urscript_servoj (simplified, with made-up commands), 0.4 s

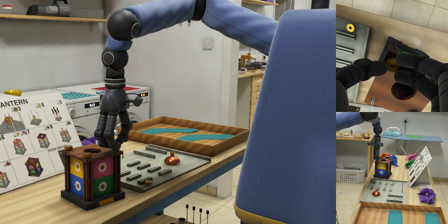R joints 112 13 -101 116 -76 17 90, 595 92 166, -1 0 -100, -20 98 0, 11, tips 0 -18 158, 15 15 161, -15 15 160. Torso joints 627. Camera -242 975 506, 58 -79 -19, -80 -59 2
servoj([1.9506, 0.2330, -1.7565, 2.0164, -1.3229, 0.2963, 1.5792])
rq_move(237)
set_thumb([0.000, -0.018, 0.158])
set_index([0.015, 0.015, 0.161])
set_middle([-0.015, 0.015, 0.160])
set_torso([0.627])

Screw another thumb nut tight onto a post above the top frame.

servoj([1.9417, 0.2367, -1.7449, 2.0180, -1.3327, 0.2897, 2.3600])
rq_move(255)
set_thumb([0.000, -0.014, 0.156])
set_index([0.015, 0.009, 0.158])
set_middle([-0.015, 0.009, 0.157])
